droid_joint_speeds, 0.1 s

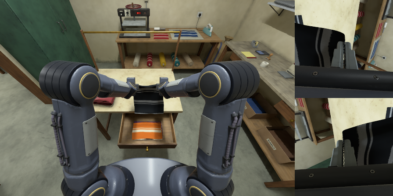R joints -33 40 -21 105 55 -20 -138, 621 -100 1066, 81 0 -58, -58 0 -81, 2. L joints -36 40 -25 106 53 -19 -135, 620 99 1066, 81 0 -58, 58 0 81, 2. Torso joints 590. Base. Head 0 50. Camera 50 -1 1599, 64 0 -77, 0 -100 0

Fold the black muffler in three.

[0.05, 0.23, -0.07, -0.27, 0.13, 0.17, -0.08, 1.00, 0.08, 0.23, -0.06, -0.27, 0.09, 0.17, -0.05, 1.00, -0.006, 0.000, 0.000, 0.00, 0.00, 0.00]
